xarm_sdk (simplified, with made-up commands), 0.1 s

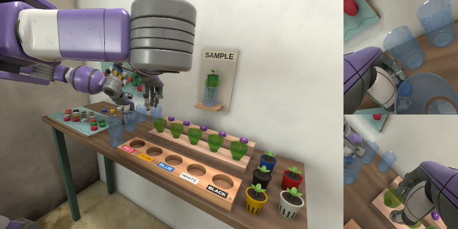R 409 -327 968, 0 -1 -100, 100 0 0, 32, tips 15 23 124, 23 71 126, 6 70 125, -10 40 66. L 542 -137 822, 0 0 -100, -100 -8 0, 34, tips 15 -22 125, 24 -71 125, 7 -71 125, -10 -40 65. Base. Camera -195 -610 1189, 89 29 -36, 32 -95 4
right.set_servo_cartesian([408.9, -327.2, 967.6, 179.9, 0.3, 90.2])
right.set_gripper_position(284)
right.move_thumb(15.4, 23.3, 124.5)
right.move_index(23.3, 70.6, 125.6)
right.move_middle(6.3, 70.4, 125.2)
right.move_ring(-10.0, 39.9, 66.2)
left.set_servo_cartesian([542.2, -137.2, 821.7, 179.8, 0.0, -85.2])
left.set_gripper_position(303)
left.move_thumb(15.1, -21.8, 124.5)
left.move_index(23.9, -71.0, 125.4)
left.move_middle(6.6, -70.9, 125.4)
left.move_ring(-10.0, -40.0, 65.5)
base.move(0.0, 0.0, 0.0)

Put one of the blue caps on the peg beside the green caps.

right.set_servo_cartesian([408.7, -327.0, 967.2, 180.0, 0.3, 90.2])
right.set_gripper_position(286)
right.move_thumb(15.7, 23.1, 124.8)
right.move_index(23.3, 70.5, 125.7)
right.move_ring(-9.9, 39.9, 65.8)
left.set_servo_cartesian([541.9, -137.0, 815.3, 180.0, -0.1, -85.2])
left.set_gripper_position(236)
left.move_thumb(15.0, -26.2, 124.5)
left.move_index(23.9, -67.3, 125.3)
left.move_middle(6.6, -67.2, 125.4)
left.move_ring(-10.0, -40.2, 65.0)
base.move(0.0, -0.1, 0.0)
